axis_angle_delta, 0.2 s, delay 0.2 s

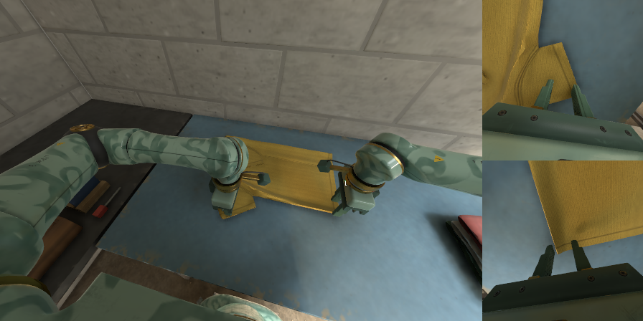R 450 -194 850, 0 1 -100, 100 -1 0, 34. L 381 104 844, 0 0 -100, -100 -1 0, 36. Base. Camera 171 19 1299, 64 16 -76, 24 -97 0

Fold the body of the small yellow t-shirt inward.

right position: 0.1 0.0 -1.8; rotation: -0.70 0.42 -0.57 0.4
left position: 0.0 0.0 -1.4
base: 0.0 0.0 0.0
